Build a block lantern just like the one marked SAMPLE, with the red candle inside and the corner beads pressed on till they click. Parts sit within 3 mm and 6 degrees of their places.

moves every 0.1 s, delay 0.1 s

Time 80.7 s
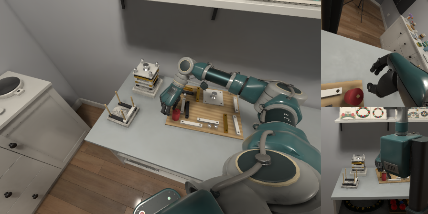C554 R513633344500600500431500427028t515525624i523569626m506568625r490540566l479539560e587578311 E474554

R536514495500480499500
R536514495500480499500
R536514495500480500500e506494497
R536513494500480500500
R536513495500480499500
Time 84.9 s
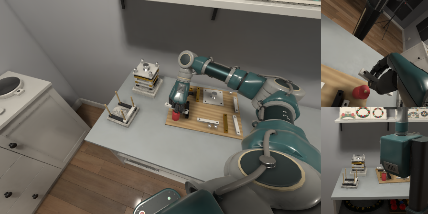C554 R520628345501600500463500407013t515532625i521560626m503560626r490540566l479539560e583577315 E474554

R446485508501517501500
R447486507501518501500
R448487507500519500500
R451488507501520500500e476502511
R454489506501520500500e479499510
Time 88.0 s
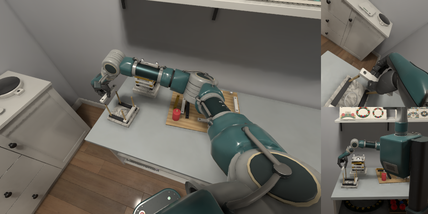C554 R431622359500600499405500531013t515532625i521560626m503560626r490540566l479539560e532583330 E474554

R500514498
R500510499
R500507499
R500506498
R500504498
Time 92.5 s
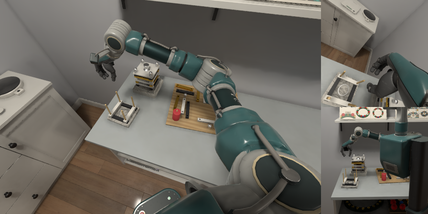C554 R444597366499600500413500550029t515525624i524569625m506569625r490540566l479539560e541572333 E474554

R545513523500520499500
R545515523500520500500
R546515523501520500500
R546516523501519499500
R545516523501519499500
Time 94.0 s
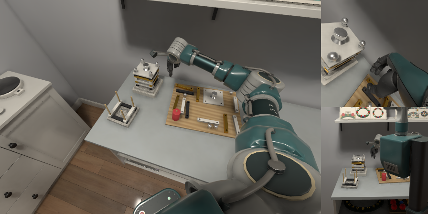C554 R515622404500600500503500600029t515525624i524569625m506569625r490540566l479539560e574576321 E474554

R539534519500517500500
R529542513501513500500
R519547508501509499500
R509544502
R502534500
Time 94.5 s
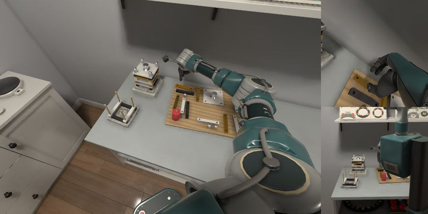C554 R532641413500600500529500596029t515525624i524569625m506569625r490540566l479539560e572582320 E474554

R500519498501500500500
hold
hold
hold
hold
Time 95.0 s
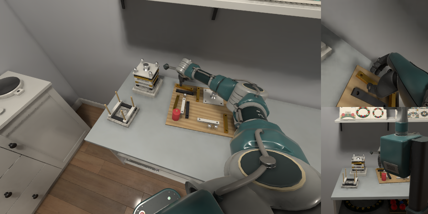C554 R533651414500600500530500595029t515525624i524569625m506569625r490540566l479539560e569586320 E474554

R499499499
R500504499500501500500
R501512499500502500500
R501518499500503500500
R500517499e491505502
R500512498
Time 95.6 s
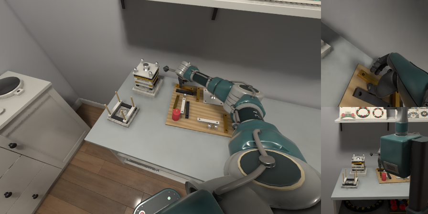C554 R534656414500600500533500594029t515525624i524569625m506569625r490540566l479539560e567588320 E474554

hold
hold
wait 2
Rt501507500i497494500m498492500
Rt501509501i498493501m498491501
Rt501508500i498493500m498491500
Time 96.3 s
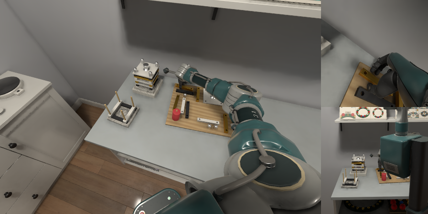C554 R534659414500600500533500594027t515526624i523568626m506567625r490540566l479539560e566588320 E474554

Ri500494500
Rt500504499i500494499m500495499
Rt500507499i499491498m501493499
Rt500510498i499489497m501492498
Rt500513497i499488496m501492497
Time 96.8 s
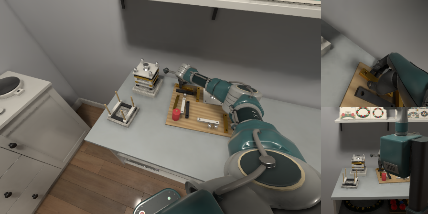C554 R534658414500600500533500594014t516530625i521560626m504559626r490540566l479539560e566588320 E474554

Rt501517495i499488495
Rt501521494i499491496m500495496
hold
hold
R500484499
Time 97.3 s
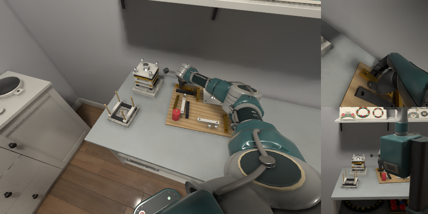C554 R534658414500600500533500594013t515531625i520559626m504558625r490540566l479539560e566588320 E474554

R500467499
R499450500
R499444499
R497440499
R493441497e506478505
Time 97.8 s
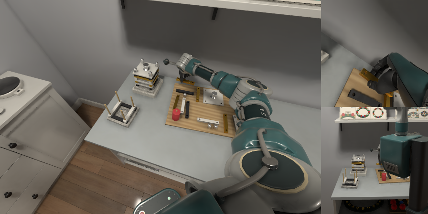C554 R534641414500600500533500594013t515532625i520560626m504559625r490540566l479539560e571582320 E474554

R483445493e501480506
R472452487
R460463481
R452473478500499500500
R448481476
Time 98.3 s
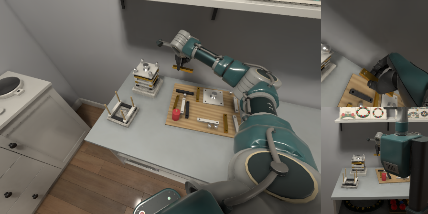C554 R523616409500600500533500594013t515532625i520560626m504559625r490540566l479539560e571574323 E474554

R447485475
R447486475500499500500e472500511
R447487475e470498511
R446488475e467499510
R446489474
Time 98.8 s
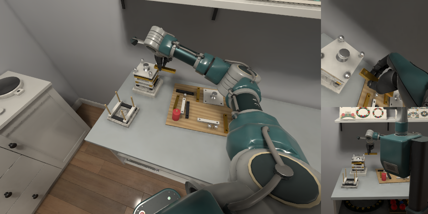C554 R497608397500600501531499595013t515532625i520560626m504559625r490540566l479539560e558574329 E474554

R446489474500499500500
R447490474
R446491474500499501500
R446492474e457498502
R446495474501499500500e456496500
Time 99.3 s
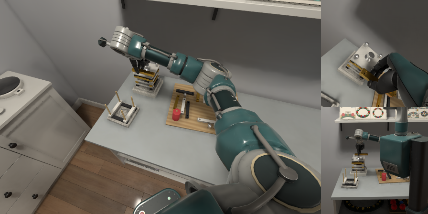C554 R470603385500600500530500595013t515532625i520560626m504559625r490540566l479539560e538575332 E474554

R448501475501499500500e457499497
R457518478e464507494
R468533483500499500500
R483539490
R493534495
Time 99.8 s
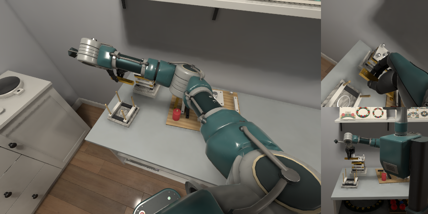C554 R446609374500600501529499596013t515532625i520560626m504559625r490540566l479539560e519577331 E474554

R500520498
hold
hold
R499499499
hold
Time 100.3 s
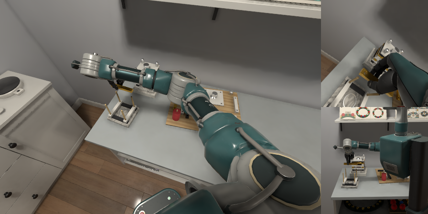C554 R445618373500600501529499596013t515532625i520560626m504559625r490540566l479539560e518581329 E474554

R499501499
R499508497499501501500
R499516496498502502500
R499519496
R500517497499501501500
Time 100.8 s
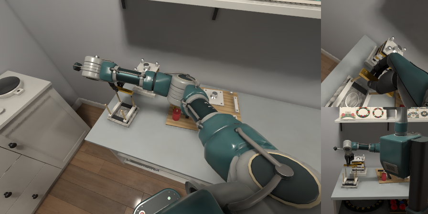C554 R444623373498600499530501595013t515532625i520560626m504559625r490540566l479539560e518583328 E474554

R500512498
R500508499
R499506498
R499505498
hold
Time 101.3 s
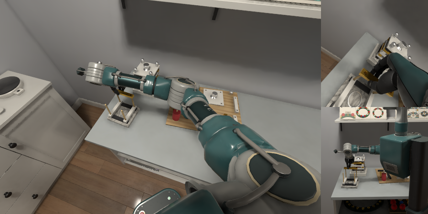C554 R444628373498600498531502595013t515532625i520560626m504559625r490540566l479539560e518586327 E474554

hold
hold
R500507499
R500514499
R500520498e499506497
R500521498e499505497
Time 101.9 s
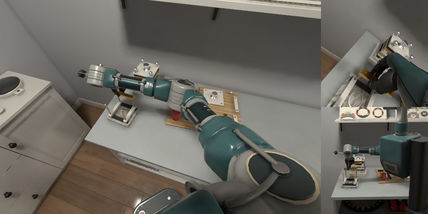C554 R444632373498600498531502595013t515532625i520560626m504559625r490540566l479539560e518588326 E474554

R500522498
R500522498
R500521498
R500521498
R500518498
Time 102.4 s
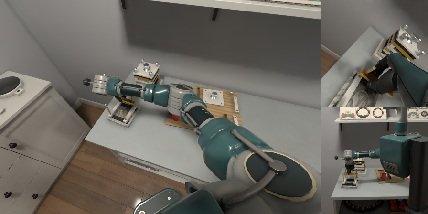C554 R444643373498600498531502595013t515532625i520560626m504559625r490540566l479539560e517592324 E474554

R500514498
R500507498
hold
hold
Rt499502499i501498500m500499500
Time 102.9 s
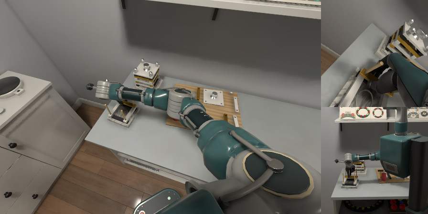C554 R444649373498600498531502595013t515532625i520560626m504559625r490540566l479539560e517594322 E474554

Rt500501500i500499500
Rt500499500i499500500m500500499
R499500499t500499500i499500499m500501499
Rt500499500i500501500m500502500
R500497499t500498500i500502500m500502500
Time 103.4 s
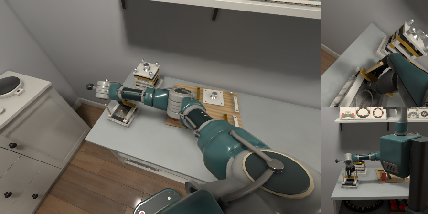C554 R444649373498600498531502595016t515530625i520562626m504561625r490540566l479539560e517594322 E474554

R500485499t500494499i500506499m500505500
R500470499i502507499m501507500
R499455499t500496499i503504499m502505500e501481511
R501449500500501500500t500499500e502477512
R509450502500504499500
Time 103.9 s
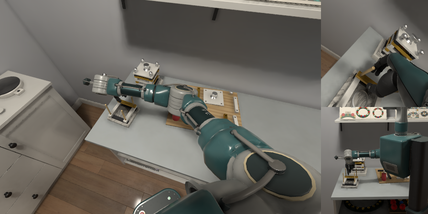C554 R444639373497600499531502595029t515525625i522569625m505568625r490540566l479539560e518590325 E474554

R520458504500507499500t500501500m501500500
R535477508500512499500i501500500
R547497511500516499500
R553508512500518499500e531504502
R554509512500519499500
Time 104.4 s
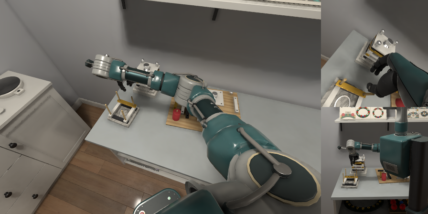C554 R458623376498600499546501589028t515525625i524568625m506568625r490540566l479539560e526585329 E474554

R554508512500519499500
R553508512500519499500
R553509512500518499500
R553509512500518499500e526500497
R553510512500518499500e525499497
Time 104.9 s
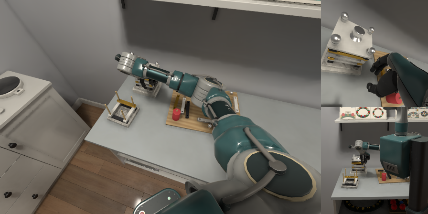C554 R485627383499600500572501569028t515525625i524568625m506568625r490540566l479539560e541587328 E474554

R553510511501519499500e523500496
R553511511501519499500e521501495
R553510512500518499500
R553512512500518499500
R553512512500518499500
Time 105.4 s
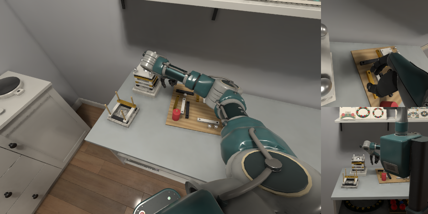C554 R513633389500600500591500542028t515525625i524568625m506568625r490540566l479539560e554587325 E474554

R553512511501518499500
R552512511501518500500
R553512511500518500500e507496500
R552513511500518499500e503495502
R552512511501518499500
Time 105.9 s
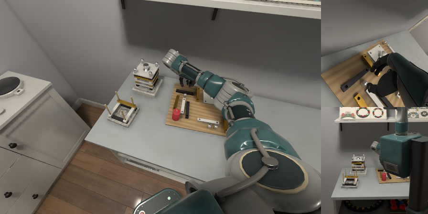C554 R540640396500600500599500511028t515525625i524568625m506568625r490540566l479539560e560587323 E474554

R548514510501517499500
R534518507501512500500
R518521502500506499500
R506515499
hold
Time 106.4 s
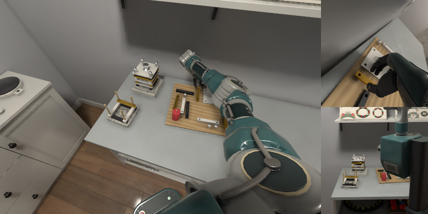C554 R560649401500600500599500486028t515525625i524568625m506568625r490540566l479539560e557586325 E474554

R499499498501500500500
hold
hold
R499508498500501500500
R499517497
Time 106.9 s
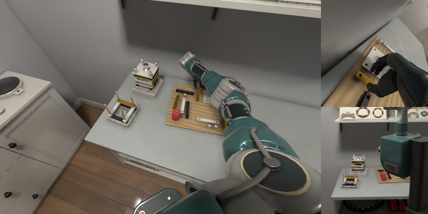C554 R561650401500600500599500485028t515525625i524568625m506568625r490540566l479539560e556587325 E474554

R498519497500501500500
R500514497
R500507498
hold
R499499498
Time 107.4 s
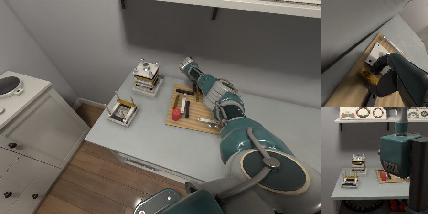C554 R561658401500600500599500484028t515525625i524568625m506568625r490540566l479539560e552589325 E474554

hold
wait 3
R499498497
hold
hold
hold
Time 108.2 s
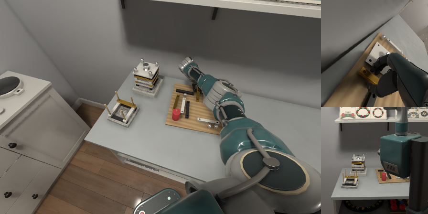C554 R560658401500600500599500484028t515525625i524568625m506568625r490540566l479539560e552589325 E474554

Rt501509500i497493500m498491500
hold
Ri498493500m498492500
Ri499495500m499496500
Rt500505499i500492500m499494499
Rt500508498m500492498
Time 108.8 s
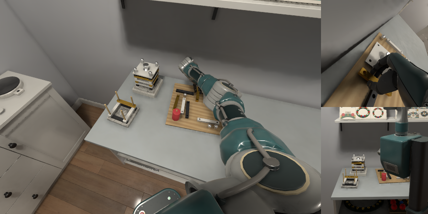C554 R560658401500600500599500484015t516531625i521562626m504560626r490540566l479539560e552589325 E474554

Rt500511497i500492499m500492497
Rt500514496i499490497m501492497
Rt500518495i499489496m501493496
Rt500520494i499491497m502494496
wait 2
R497484497500499500500
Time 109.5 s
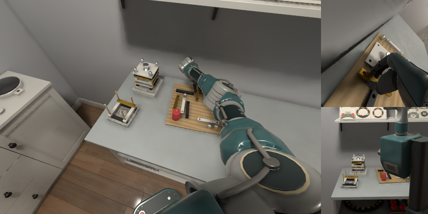C554 R560658401500600500599500484013t516531625i521559626m505558625r490540566l479539560e552589325 E474554

R492470496500498500500
R479463490500493500500
R464467484500488500500e519495495
R452473479500485500500e513498496
R447479478500484501500e505500498
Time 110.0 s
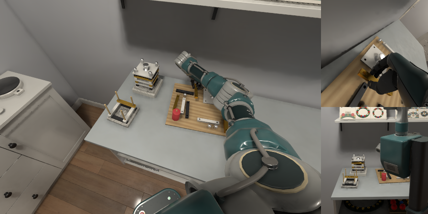C554 R552646397501600500600499494013t515531625i521560627m505559625r490540566l479539560e560588323 E474554

R445484478499483501500
R446484478499483501500
R445484477499482500500
R446483477500482500500
R446484478500483501500e485494508
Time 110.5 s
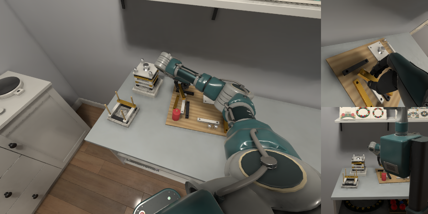C554 R525636387500600500597499524013t515531625i521560627m505559625r490540566l479539560e560589322 E474554

R446484478499483501500e484486512
R446484478499483500500e481483513
R446485477499482500500e478485512
R446485477499482501500e475488510
R446486477499482501500e473489509
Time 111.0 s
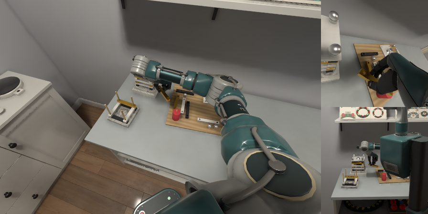C554 R498629376501600500585499552013t515531625i521560627m505559625r490540566l479539560e551583328 E474554

R446486478499483501500e470487509
R446486478499483501500e468479510
R446486477499482501500e467471510
R446487477499482501500e465466509
R446488477499483501500e463471505
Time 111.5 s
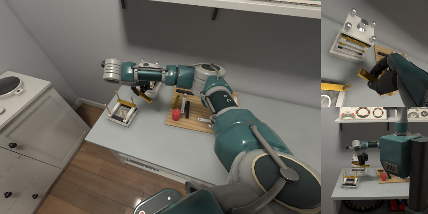C554 R470622365500600498564501576013t515531625i521560627m505559625r490540566l479539560e535574333 E474554

R446487478499483501500e462483500
R446488478499482501500e463490497
R449490478499483501500
R460497482500487501500
R473505487500491500500
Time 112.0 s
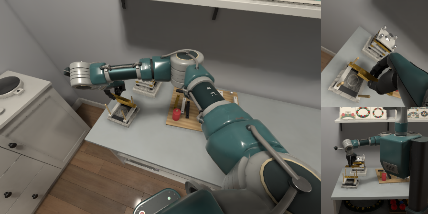C554 R443616354500600497538503592013t515531625i521560627m505559625r490540566l479539560e516564333 E474554

R487507493500495500500
hold
hold
hold
hold
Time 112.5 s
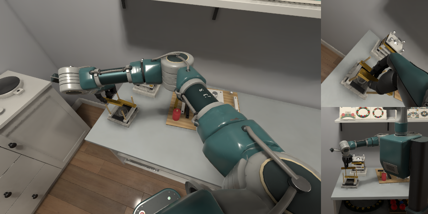C554 R436618351500600496530503595013t515531625i521560627m505559625r490540566l479539560e511566331 E474554

hold
R500500500
hold
R500500499
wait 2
R499504497501501501500
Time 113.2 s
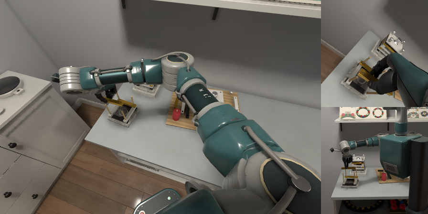C554 R436618351500600496530503595013t515531625i521560627m505559625r490540566l479539560e511566332 E474554

R500508496502503501500
R500512496502503501500
R500514496503503501500
R500514497502502501500
R500512498501501501500
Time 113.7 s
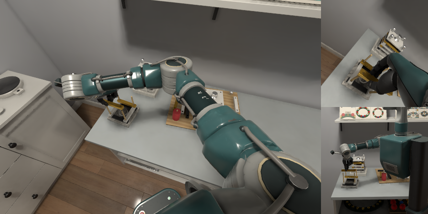C554 R436624350498600500534501594013t515531625i521560627m505559625r490540566l479539560e511569331 E474554

R500509499
R500507498
R499505498e498500499
R499505498e497500499
Re498501499
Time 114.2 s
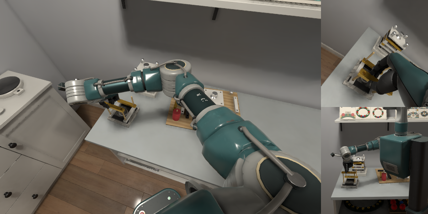C554 R436628350497600500535501594013t515532625i521560627m505559625r490540566l479539560e511572330 E474554

hold
R500500499
hold
R500501498
R500506498
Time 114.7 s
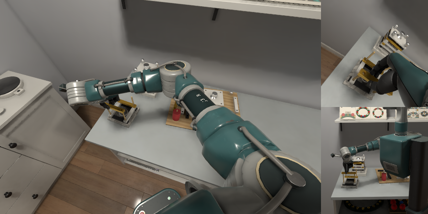C554 R436629350497600500535501594013t515532625i521560627m505559625r490540566l479539560e511572330 E474554

R500514499
R500520499
R500522498
R500521498
R500521498e497508497
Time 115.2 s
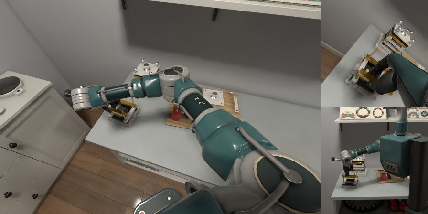C554 R436638350497600500535501594013t515532625i521560627m505559625r490540566l479539560e510576329 E474554

R500522498
R500521498
R500519498
R500514498
R500508498
